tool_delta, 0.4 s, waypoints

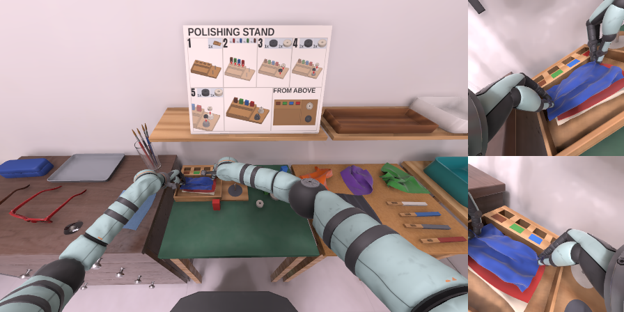R -101 594 464, -37 93 -6, -1 6 100, 0, tips 11 36 105, 15 44 106, 5 38 53. L -235 599 435, 31 95 8, 1 8 -100, 0, tips 13 -39 104, 14 -50 105, 6 -37 54. Base. Head 0 37. Camera 641, 0 70 72, 100 0 0

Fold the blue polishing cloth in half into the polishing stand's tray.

R500501501t503517494i502483493m500500500 L499501501490500497500t500494498i501505498m500500500 B500500500
